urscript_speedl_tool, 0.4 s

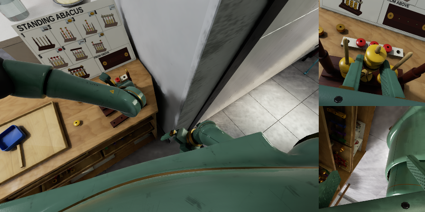R 63 647 119, -57 82 -6, 75 48 -46, 110. L -191 472 324, -50 58 64, 78 0 62, 28. Camera 1324, 0 89 45, 100 0 0

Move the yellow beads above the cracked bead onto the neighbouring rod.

speedl(in_tool([0.000, 0.000, 0.000, 0.00, 0.00, 0.00]), a=5) # right
rq_move(0) # right
speedl(in_tool([0.098, 0.000, -0.070, 0.00, 0.00, 0.00]), a=5) # left
rq_move(204) # left
